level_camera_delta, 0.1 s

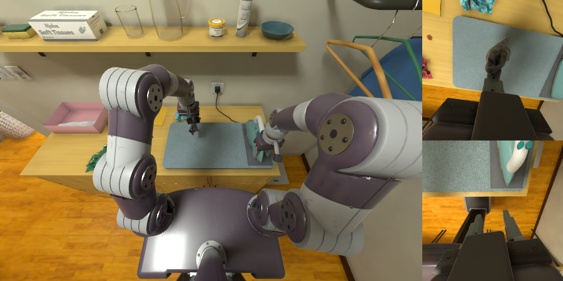R 221 554 289, 0 100 0, 98 0 18, 46. L -101 556 483, 1 99 16, 100 0 -1, 2. Base. Head 0 57. Camera 1677, 0 84 54, 100 0 0

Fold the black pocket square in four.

R500500500 L491495503501499500502 B500500500
